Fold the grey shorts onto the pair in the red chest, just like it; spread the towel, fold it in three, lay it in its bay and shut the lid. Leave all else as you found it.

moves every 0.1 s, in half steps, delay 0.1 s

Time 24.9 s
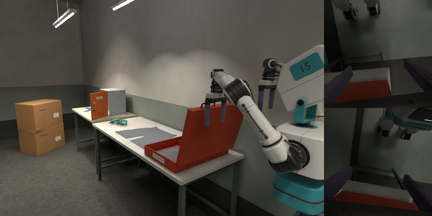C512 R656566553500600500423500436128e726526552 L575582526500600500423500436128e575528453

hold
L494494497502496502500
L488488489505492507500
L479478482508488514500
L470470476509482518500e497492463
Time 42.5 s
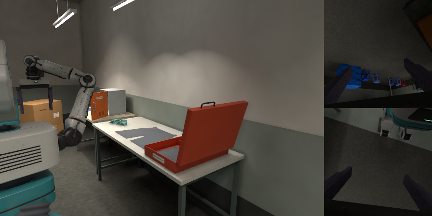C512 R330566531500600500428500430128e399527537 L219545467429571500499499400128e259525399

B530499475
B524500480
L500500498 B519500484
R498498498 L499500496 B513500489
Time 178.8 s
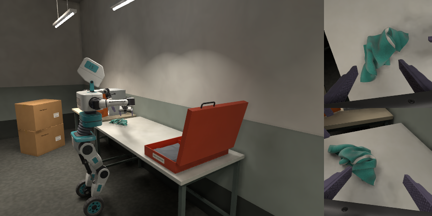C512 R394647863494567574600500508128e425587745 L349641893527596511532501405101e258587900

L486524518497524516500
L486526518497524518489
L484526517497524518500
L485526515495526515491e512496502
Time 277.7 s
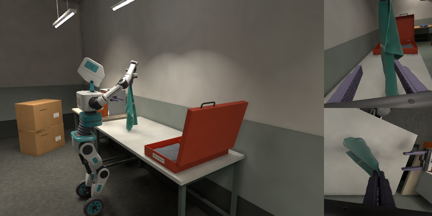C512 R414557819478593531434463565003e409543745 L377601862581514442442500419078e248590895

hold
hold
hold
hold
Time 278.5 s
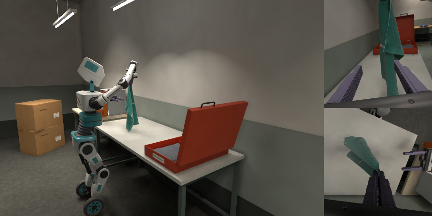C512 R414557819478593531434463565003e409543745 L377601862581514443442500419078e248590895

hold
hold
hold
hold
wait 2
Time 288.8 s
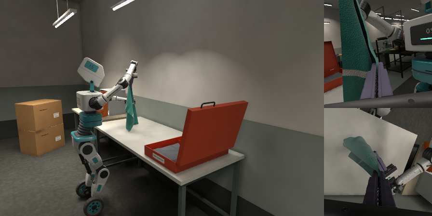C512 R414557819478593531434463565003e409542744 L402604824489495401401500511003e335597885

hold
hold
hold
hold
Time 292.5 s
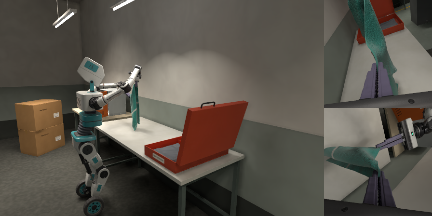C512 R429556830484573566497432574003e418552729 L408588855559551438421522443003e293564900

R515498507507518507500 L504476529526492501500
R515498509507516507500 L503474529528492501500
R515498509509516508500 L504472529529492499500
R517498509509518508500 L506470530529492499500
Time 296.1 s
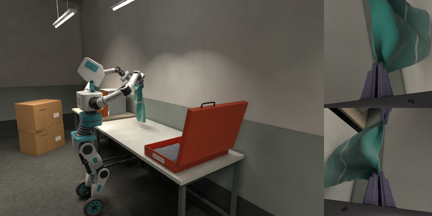C512 R446555839513552584555426538003e420556718 L419556880571566525445574462003e299530875

hold
hold
hold
hold
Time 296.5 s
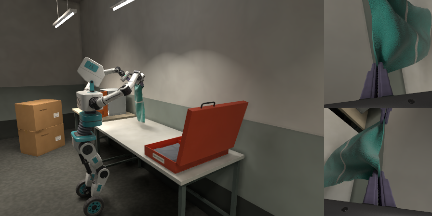C512 R446555839513552584555426538003e420556718 L419556880571566525445574462003e299530875

hold
hold
hold
hold
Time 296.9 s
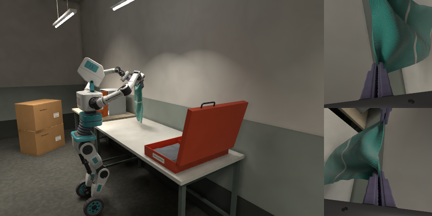C512 R446555839513552584555426538003e420556718 L419556880571566525445574462003e299530875

hold
hold
hold
hold
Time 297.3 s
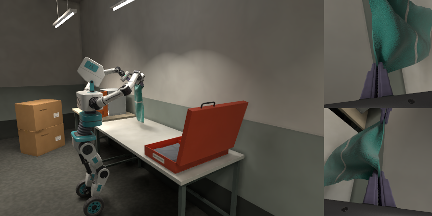C512 R446555839513552584555426538003e420556718 L419556880571566525445574462003e299530875

hold
hold
hold
hold
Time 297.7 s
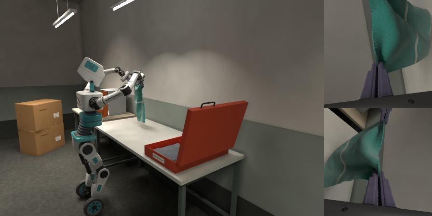C512 R446555839513552584555426538003e420556718 L419556880571566525445574462003e299530875

hold
hold
hold
hold
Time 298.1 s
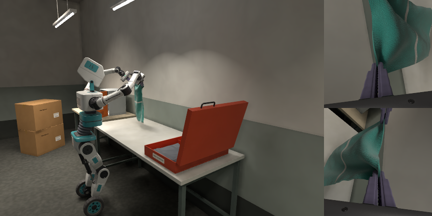C512 R446555839513552584555426538003e420556718 L419556880571566525445574462003e299530875

hold
hold
hold
hold
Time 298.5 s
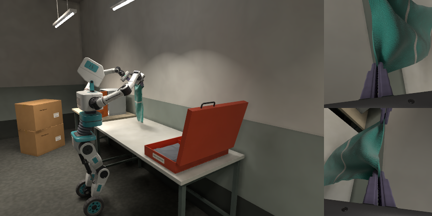C512 R446555839513552584555426538003e420556718 L419556880571566525445574462003e299530875

hold
hold
hold
hold
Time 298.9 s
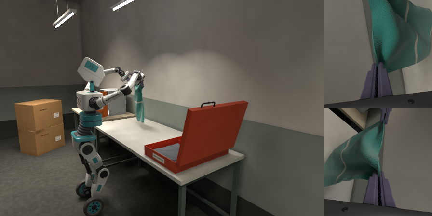C512 R446555839513552584555426538003e420556718 L419556880571566525445574462003e299530875

hold
hold
hold
hold
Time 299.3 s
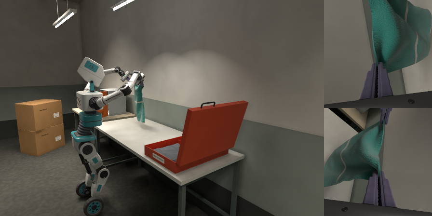C512 R446555839513552584555426538003e420556718 L419556880571566525445574462003e299530875

hold
hold
hold
hold
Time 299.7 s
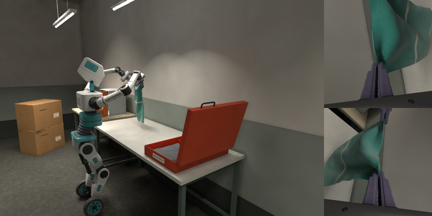C512 R446555839513552584555426538003e420556718 L419556880571566525445574462003e299530875

hold
hold
hold
hold
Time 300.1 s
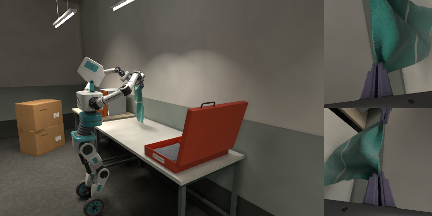C512 R446555839513552584555426538003e420556718 L419556880571566525445574462003e299530875

R514500503500500498500 L511500504500500498500
R528500503503500496500 L525500509503500494500
R542500506505500495500 L539500512505500493500
R549500508505500493500 L546500513506500491500
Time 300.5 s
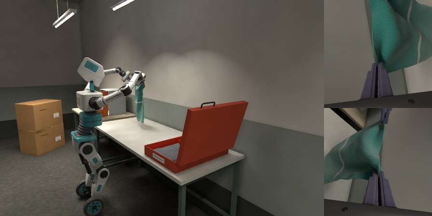C512 R451555839514551585553424537003e420557720 L424556881573563526447576464003e302531875

R551500508506502491500e504504513 L548498515506500491500
R551498510506502491500 L547498519506500489500
R549498510506500491500 L546498517506500489500
R547500511508500489500 L543500519506500491500
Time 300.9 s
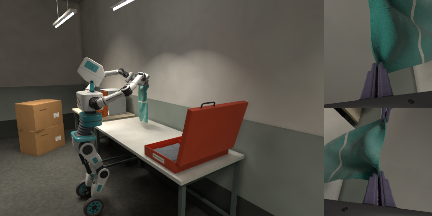C512 R462555841517547587548419534003e421559724 L434556885577557528452581467003e309533874

R546502513508502489500 L541500520506500491500
R544500515506502491500 L539500522506500489500
R540500516506500491500 L536502523506500489500
R539502518506500491500 L534502525506500489500
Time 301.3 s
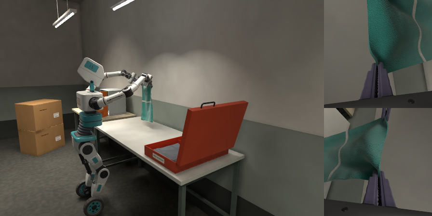C512 R472555845520541589542414530003e422562728 L443556890581550530458586471003e315536874

R541504520506502491500 L535502527506500491500e523510498
R544502523508502491500 L539502530506500491500e527512497
R544504525508500491500 L539504532506500491500e529518499
R542506526506500491500 L539506532506500491500e527520499
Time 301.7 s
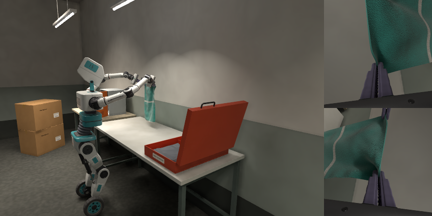C512 R482556850523535591537411526003e423565737 L451557896584544532463589474003e321539874

R538508524506502491500 L535506529508500491500
R535508519508502491500 L530508526508500489500
R526510513506500491500 L523508519506500489500
R518510510506500491500 L516510513506498491500e507512505
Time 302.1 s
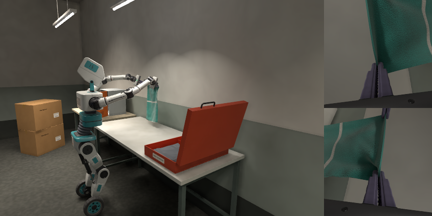C512 R489558854525530592531407522003e422567745 L458559902587536534470593479003e325543874

R509514504 L505514507e502512509
R500516498 L498518502500500500500e498508510
R495520493500500502500 L493520497
R491524492 L491522496500500502500
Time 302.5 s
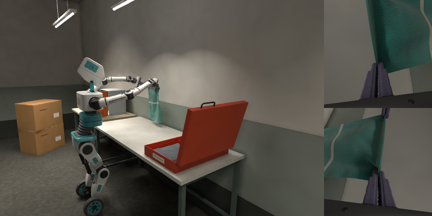C512 R490562855526528592529407521003e423571742 L459563902587534534471594480003e325544876

R489526492498500502500 L489526494498500502500
R487526491497500504500 L487528493497500504500e491504513
R486526489497500504500 L485528493497498504500e491510517
R484530487497500504500 L483528491497498506500e489508514
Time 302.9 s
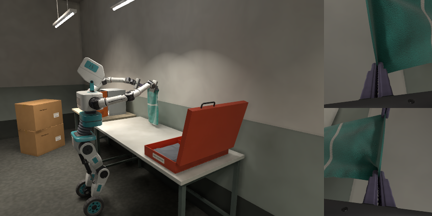C512 R487568853525531592531408522003e425573736 L456569900587537534469592478003e322545879

R479530484497500506500 L478530486497500506500e486500509
R473530481497498507500 L473530483497500507500
R468530477495498507500 L469532480497500507500
R466532475495500507500 L466534477495500507500
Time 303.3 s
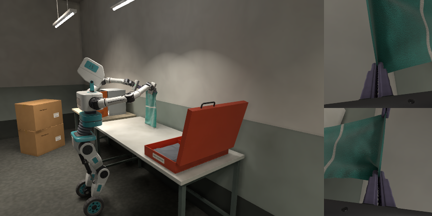C512 R481575849524534591536410525003e426575728 L450575896585542533465590475003e318545880

R464532475495500507500 L464536477495500507500
R464532475495498507500e499498461 L464534477495500507500
R466534475495498507500e496498458 L464534477496500509500
R466536475496500509500 L466538477496498509500
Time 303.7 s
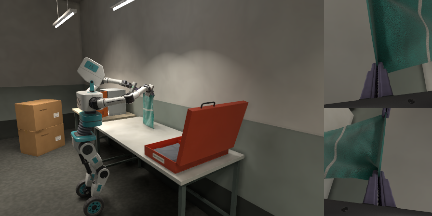C512 R473582844522539590540413528003e426575718 L442583891582547531460587472003e313543883

R466536475494500509500 L468538477495498507500e486506511
R468536477495498507500 L467536479495500507500e484516519
R468536477495498507500 L467538479495500507500e484514517
R468536477495500507500 L467538479495500507500
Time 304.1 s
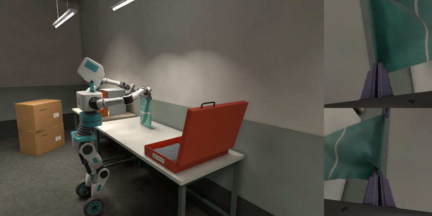C512 R466591839519543588545416531003e425576711 L435591886580552529456584469003e309546886

R468536475495500507500 L468538477497500507500
R466538477497500507500 L466540477496500509500
R466540477495500507500 L466542477494500509500
R468540475495498507500 L466540477495500507500
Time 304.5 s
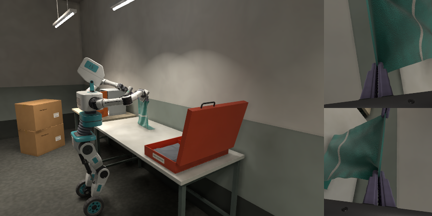C512 R459599833518547586549419534003e424577704 L428600881577558527452581466003e306547888

R468538475495498507500 L466540477495500507500
R466540477494500509500 L466542477497500507500e493500503
R464542477495500507500 L465542479497498507500
R466540477497500507500 L467540479495498507500
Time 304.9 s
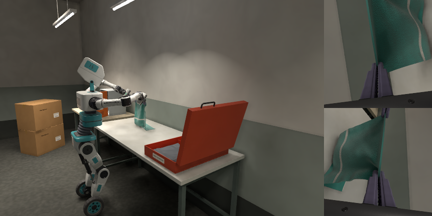C512 R451608828515551585553423537003e422579698 L420609876574562525448577464003e304547889

R473534481497500507500 L473534483495500507500
R482524486 L480524488497500506500
R489512492498498502500 L489514494
hold
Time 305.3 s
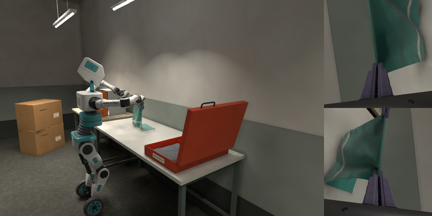C512 R447614825513553584555426538003e421581695 L416615873572565524446575462003e303549890

hold
hold
hold
hold
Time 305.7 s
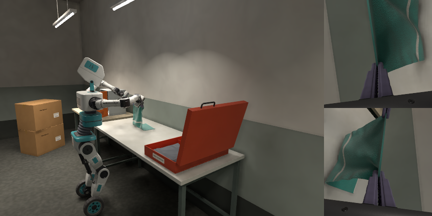C512 R447614825513553584555426538003e421581695 L416615873572565524445574461003e303549890

hold
hold
hold
hold
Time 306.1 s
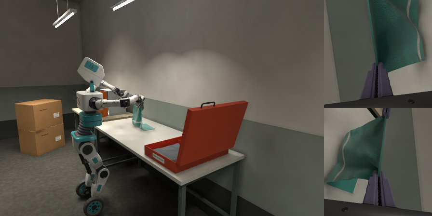C512 R447614825513553584555426538003e421581695 L416615873572565524446575462003e303549890

hold
hold
hold
hold
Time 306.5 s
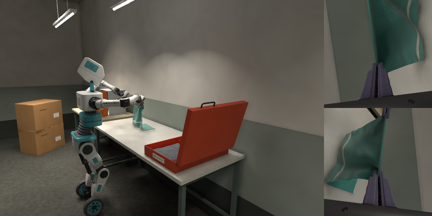C512 R447614825513553584555426538003e421581695 L416615873572565524446575462003e303549890

hold
hold
hold
hold
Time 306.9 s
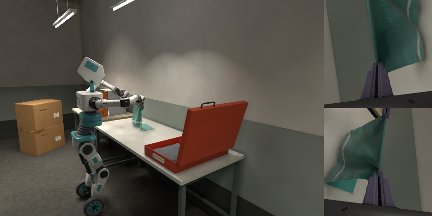C512 R447614825513553584555426538003e421581695 L416615873572565524446575462003e303549890

R491510494499502504500 L491510494499500504500
R480520486497502506500 L480522488499500506500
R470530478495500505500 L469532482497500507500
R462538474494500509500 L461538478496500509500e494500501
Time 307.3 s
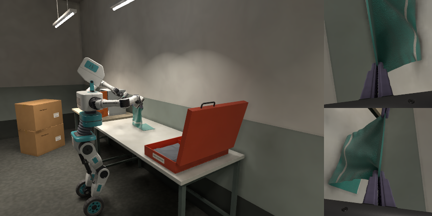C512 R443618822512555583557428539003e420581693 L412619870570568522443572461003e303550891

R458540474494500509500e490502480 L459540478496500511500e496498499
R458540474494500509500 L460540476496500511500e500502502
R460538474494502509500 L460542476496500511500e502504502
R460540474494502511500 L461542478496500509500e502506502
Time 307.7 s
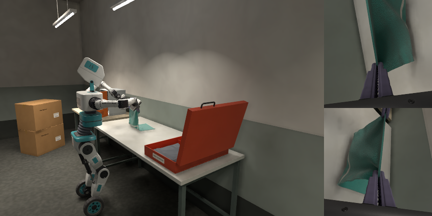C512 R434627817509559580562434541003e418583688 L403628864565573520438566459003e302550891

R460540474494500511500 L461542478494498511500
R462540474494500509500 L462540476494500511500e502518511
R462540474494500509500 L462540476496500511500e503528515
R462538476494502509500 L461540480496500509500e504524511
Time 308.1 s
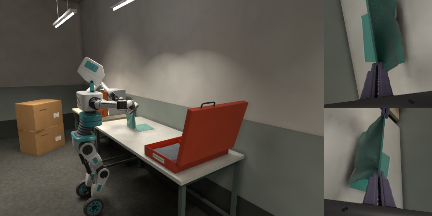C512 R425635811506563578567440544003e416585684 L394637859559579517433560456003e303554894

R462538476494502509500 L463540479496500509500e505516507
R462540474494500509500 L463538479496500511500e507512503
R464540475494500511500 L463538479494500511500e506510503
R464538477492500509500 L463540479494500509500
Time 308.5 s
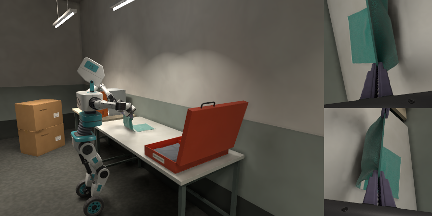C512 R417644806502566575571446545003e414587681 L386646854554583514429553454003e304557895

R462540476492502509500 L463542481496500509500
R462540476494502509500 L463542481496502509500
R464540477494500509500 L465540479494502509500
R464540477494500509500 L465540479494500511500
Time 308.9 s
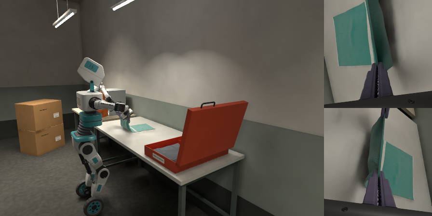C512 R408653801498569572575453547003e412590679 L378655849548587510425547453003e305562896

R463540479494500509500 L465538481494500511500
R465538479494502509500 L465538481494502509500e502536511
R467536479494502509500 L467536481494502509500e502538511
R467534479494500509500 L469534484496500509500
